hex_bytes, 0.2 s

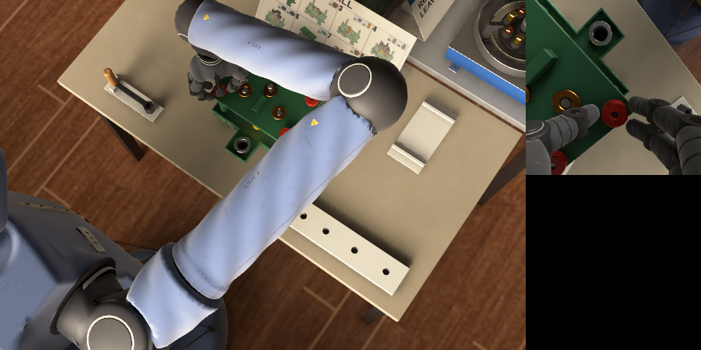R -181 1529 662, -1 100 0, -99 -1 -15, 33, tips 0 -28 177, 15 27 178, -15 27 178. Base. Camera 2509, -5 96 28, 100 5 0

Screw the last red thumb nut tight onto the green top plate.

7F98138078027F4358C8A800800800800800800800800800800800800
